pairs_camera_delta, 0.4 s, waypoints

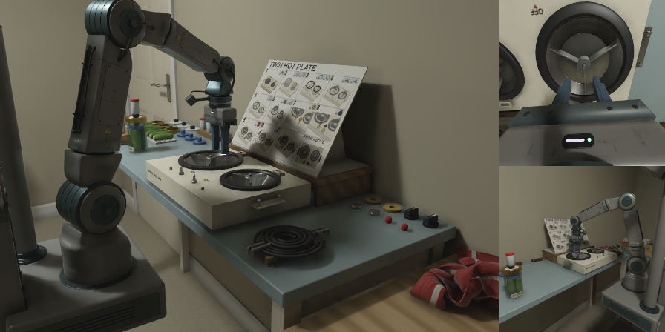R -85 -52 1227, -1 96 28, -55 -24 80, 41. Base. Camera 412, 0 -96 -29

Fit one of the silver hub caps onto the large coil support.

position x=+82 y=+9 z=-112 rotation rx=+2.2 ry=-22.7 rz=-8.5 | base forward=+0 left=+0 turn_left=+0.0
